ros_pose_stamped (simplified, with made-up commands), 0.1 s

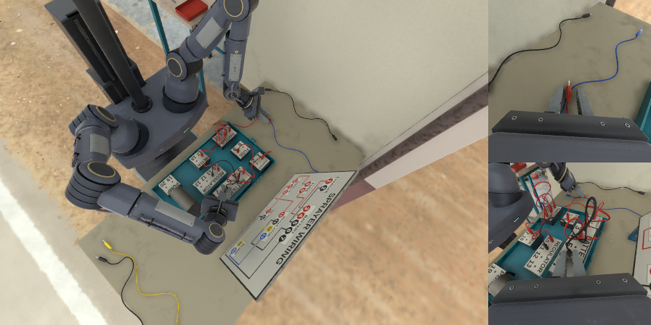R 522 -35 128, -40 68 -62, 86 51 0, 10. L 389 354 30, 58 42 -70, 59 -81 0, 26. Base. Camera 689 -186 946, -22 31 -93, 73 68 5
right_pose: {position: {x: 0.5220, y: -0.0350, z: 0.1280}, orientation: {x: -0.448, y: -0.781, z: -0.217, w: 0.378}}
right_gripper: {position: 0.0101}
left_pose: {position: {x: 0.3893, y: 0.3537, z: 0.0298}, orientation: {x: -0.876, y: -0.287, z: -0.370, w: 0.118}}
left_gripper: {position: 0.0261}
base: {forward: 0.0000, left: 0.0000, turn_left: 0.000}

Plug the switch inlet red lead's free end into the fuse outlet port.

right_pose: {position: {x: 0.5209, y: -0.0352, z: 0.1184}, orientation: {x: -0.448, y: -0.781, z: -0.215, w: 0.378}}
right_gripper: {position: 0.0001}
left_pose: {position: {x: 0.3891, y: 0.3567, z: 0.0249}, orientation: {x: -0.872, y: -0.280, z: -0.382, w: 0.124}}
